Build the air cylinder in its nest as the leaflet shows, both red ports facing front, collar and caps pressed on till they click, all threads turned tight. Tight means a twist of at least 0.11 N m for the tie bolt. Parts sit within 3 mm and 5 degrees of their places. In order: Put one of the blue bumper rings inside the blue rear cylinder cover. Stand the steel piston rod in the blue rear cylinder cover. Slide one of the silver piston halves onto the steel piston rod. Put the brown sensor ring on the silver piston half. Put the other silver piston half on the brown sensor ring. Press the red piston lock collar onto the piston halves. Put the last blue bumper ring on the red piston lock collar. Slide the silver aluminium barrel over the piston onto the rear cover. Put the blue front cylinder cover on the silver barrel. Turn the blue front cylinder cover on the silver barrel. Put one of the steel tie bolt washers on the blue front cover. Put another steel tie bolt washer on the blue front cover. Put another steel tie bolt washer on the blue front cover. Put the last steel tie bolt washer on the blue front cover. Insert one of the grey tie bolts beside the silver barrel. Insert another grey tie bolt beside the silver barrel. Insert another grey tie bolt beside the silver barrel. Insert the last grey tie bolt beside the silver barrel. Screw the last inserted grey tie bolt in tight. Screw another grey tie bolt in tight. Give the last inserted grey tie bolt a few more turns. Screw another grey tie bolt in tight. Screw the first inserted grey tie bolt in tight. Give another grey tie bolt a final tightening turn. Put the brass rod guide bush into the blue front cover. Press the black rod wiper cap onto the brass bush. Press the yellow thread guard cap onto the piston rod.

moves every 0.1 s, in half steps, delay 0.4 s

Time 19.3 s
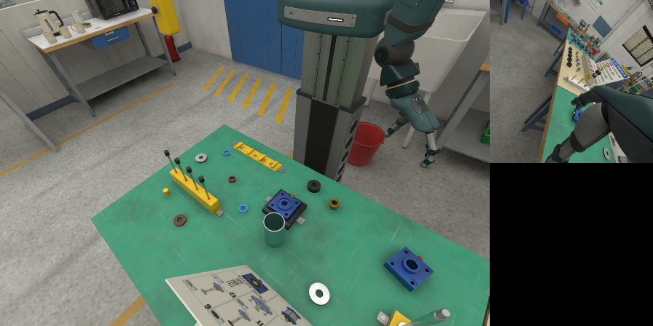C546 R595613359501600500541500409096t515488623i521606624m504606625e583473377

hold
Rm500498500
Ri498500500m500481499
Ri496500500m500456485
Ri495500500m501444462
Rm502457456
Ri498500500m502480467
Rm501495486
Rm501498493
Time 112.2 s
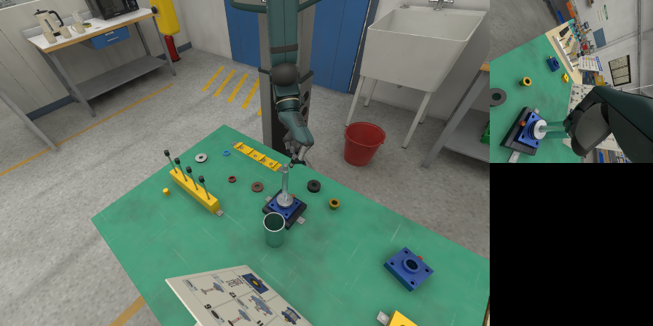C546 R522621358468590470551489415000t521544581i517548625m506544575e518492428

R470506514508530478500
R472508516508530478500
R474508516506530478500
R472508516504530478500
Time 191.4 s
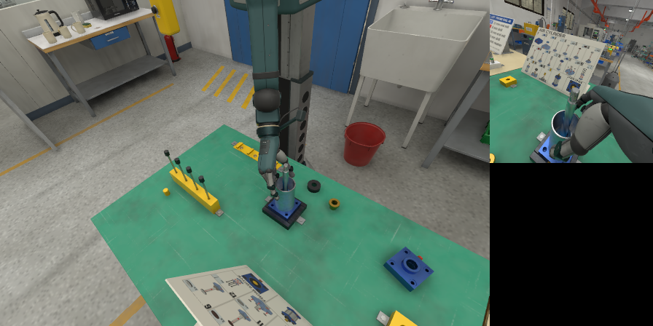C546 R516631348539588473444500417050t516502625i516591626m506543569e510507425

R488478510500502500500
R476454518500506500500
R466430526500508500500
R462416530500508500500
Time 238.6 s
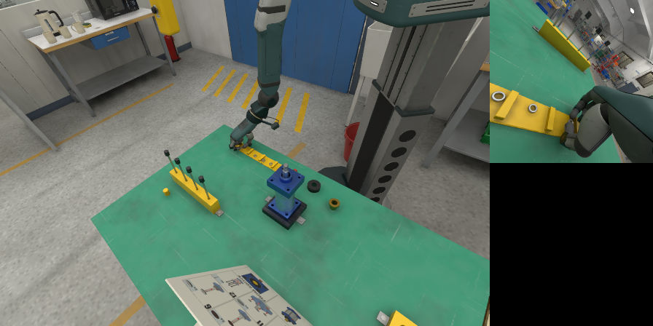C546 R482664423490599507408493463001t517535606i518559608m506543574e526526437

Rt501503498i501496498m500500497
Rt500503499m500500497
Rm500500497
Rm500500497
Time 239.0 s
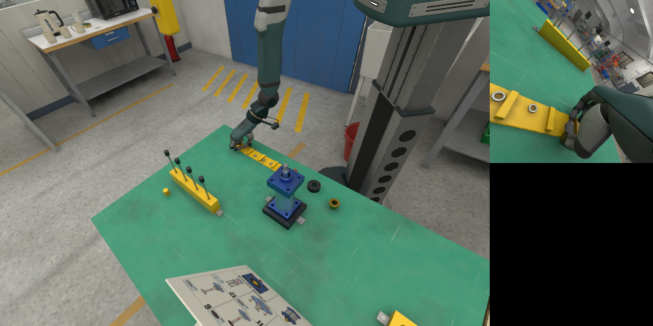C546 R482664423490599507408493463002t518534606i519557608m506543574e526526437

Rm500500497
Rm500500497
hold
Rm500500497
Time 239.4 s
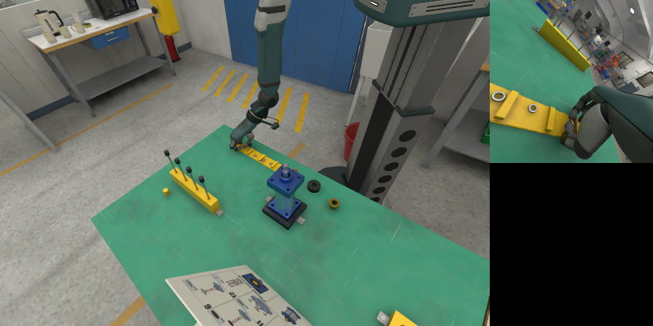C546 R482664423490599507408493463001t518534606i519557608m506543570e526526437

hold
R500498500
R500496500
R500494500
R500490500
R500484500
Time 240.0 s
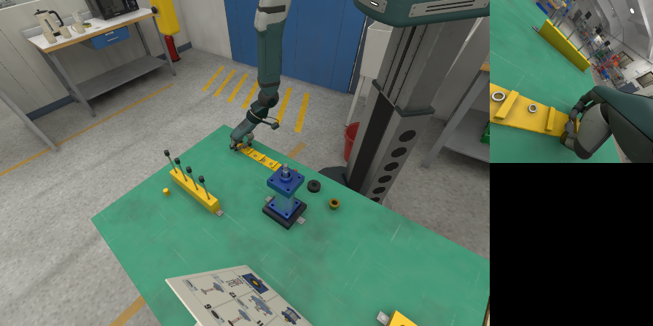C546 R482664423490599507408493463001t518534606i519557608m507544565e526526437

R502472496
R504462488500498500500
R510456468500492500500
R517452448502486502500
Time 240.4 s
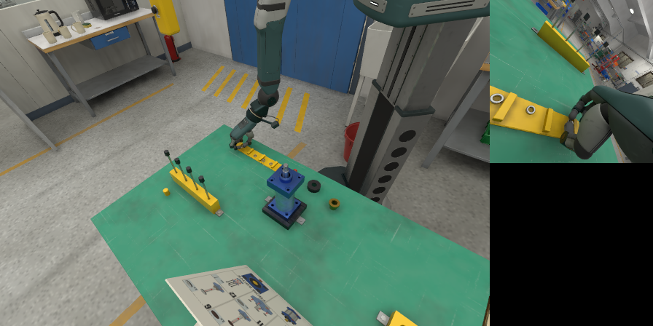C546 R482662423490599507408493463001t518534606i519557608m507544564e525525437

R523456432502482502500
R525460424502482500500
R525462422500482500500
R527462422500480500500
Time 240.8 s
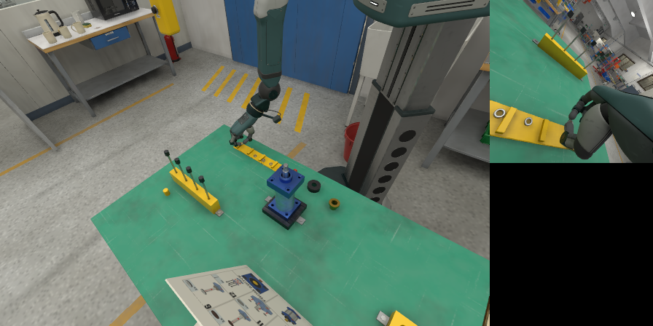C546 R483655419490599506409493460001t518534606i519557608m507544564e525517435

R527462420502480500500
R527462420500480500500
R527462420500482500500
R527462420500482500500
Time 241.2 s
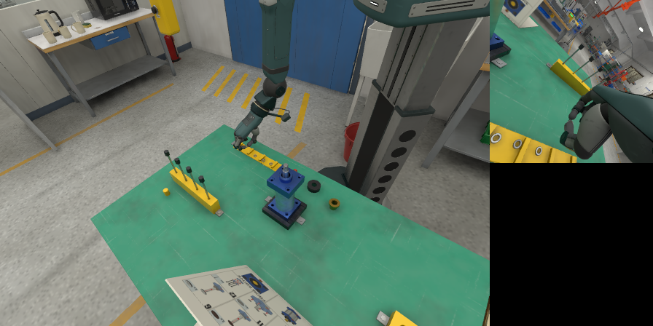C546 R489645402487599506416492446001t518534606i519557608m507544564e529508425

R527462418500482500500
R527462420500482500500
R527462420502482500500
R527462420502482502500
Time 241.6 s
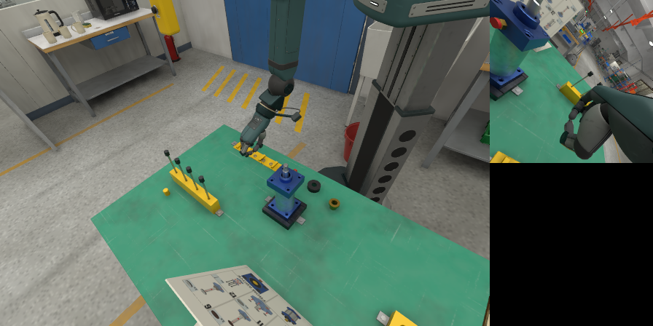C546 R494636386486599505424492435001t518534606i519557608m507544564e535501416

R529460420500482502500
R529462422500484500500
R525464426500486500500
R523470436500486500500
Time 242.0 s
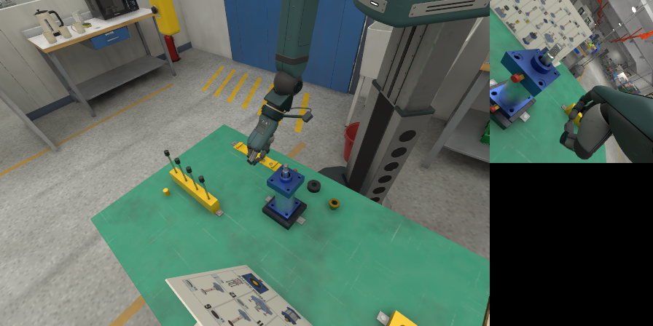C546 R500628369485599504434493425001t518534606i519557608m507544564e542494408

R517476450500490502500
R512482466500494500500
R508490482500496500500
hold
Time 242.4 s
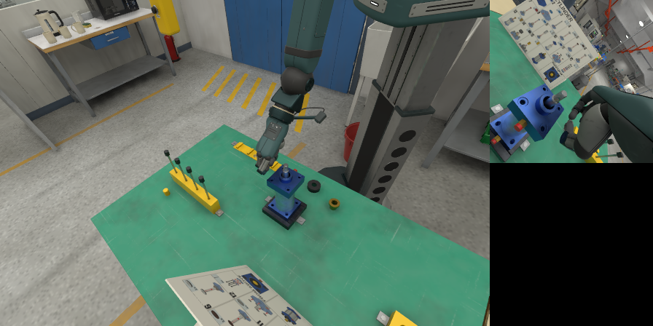C546 R505621355484599503442493419001t518534606i519557608m507544564e549489402

hold
hold
R500512500
R500524500
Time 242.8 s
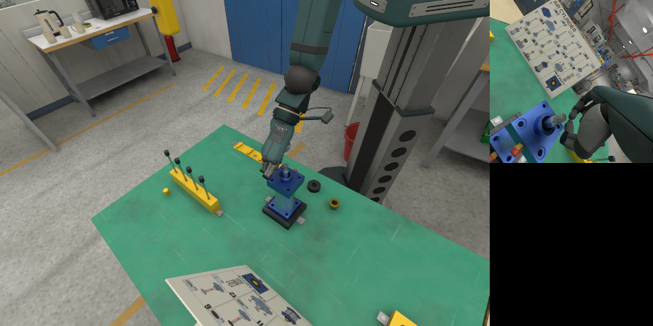C546 R508617347483599502447493415001t518534606i519557608m507544564e553487400

R498528498
R498526500
R500522500
R500516500t501504498i500497499m500501500
hold
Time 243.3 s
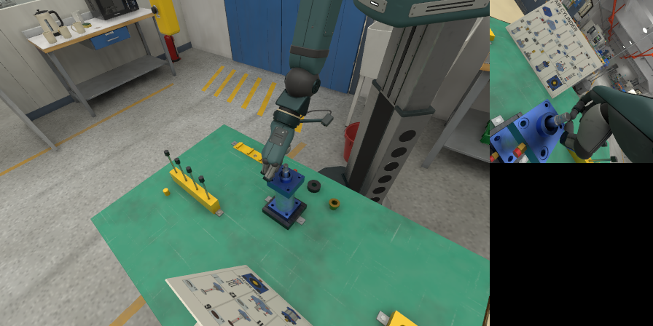C546 R508619347483599502447493415001t518534606i519557608m507544564e552489399

hold
hold
Rt500502499i500498499
Rt499500500i501500500
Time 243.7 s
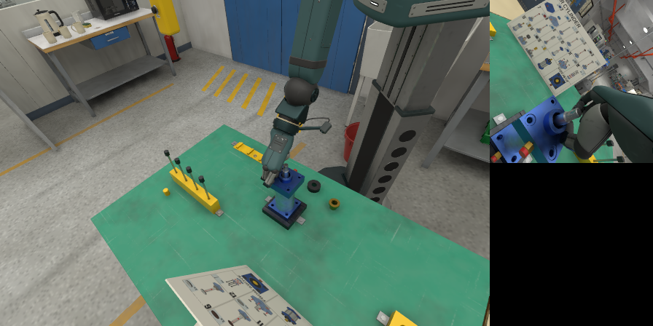C546 R508624347483599502447493415001t518534606i519557608m507544564e552493398

Rt500498500i500502500
Rt500495501i500505500
Rt500495500
hold
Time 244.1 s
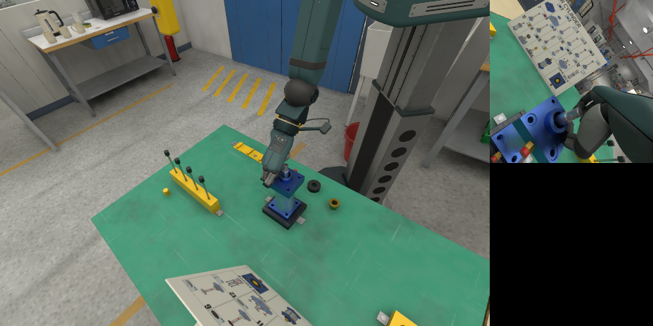C546 R508625347483599502447493415002t518534606i518557608m507544564e552493398

hold
hold
hold
hold
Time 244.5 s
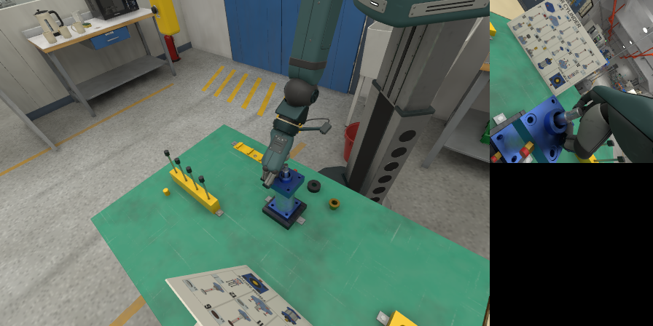C546 R508625347483599502447493415006t518532606i519560608m507544564e552493398

R500478500
R500460506500502498500
R496464528500506498500t500501501i499501500m500499504
R491486556500510498500m500500506
R487518576498514498500t500502500m500500506
R483544588498518498500m500500506
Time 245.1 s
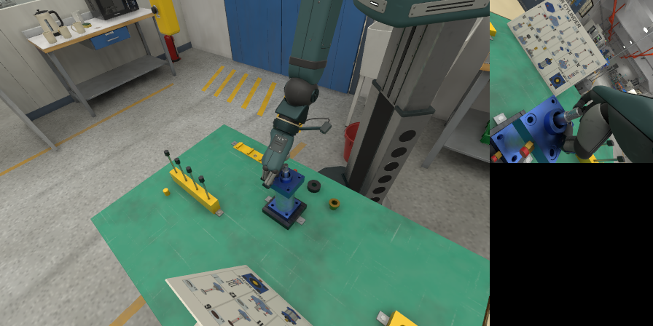C546 R508623347483599502447493415009t518529606i518562608m507544564e552492398

R483558596498518498500
R485560598500520498500
R483560598498520498500
R483560598498520500500m500500501
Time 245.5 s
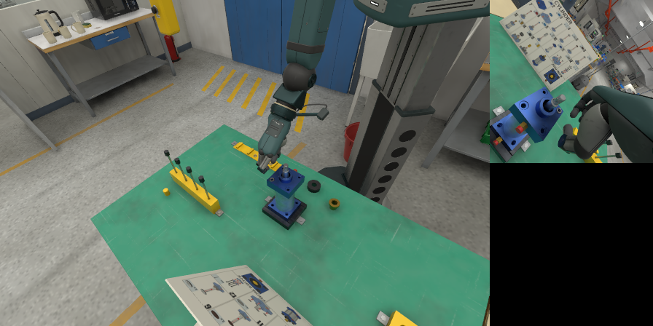C546 R506620357485599502441493419009t518530607i518563608m507544570e549487403

R483558596498522500500
R483558598498522498500
R483558598500522498500
R485554592500522500500
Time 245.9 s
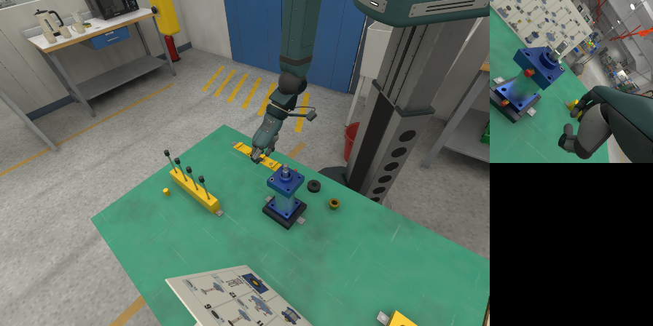C546 R503633377487599503430493429008t518531606i518563608m507544573e541496409

R487544574498518500500
R491530552500512500500
R496516530500506500500
hold
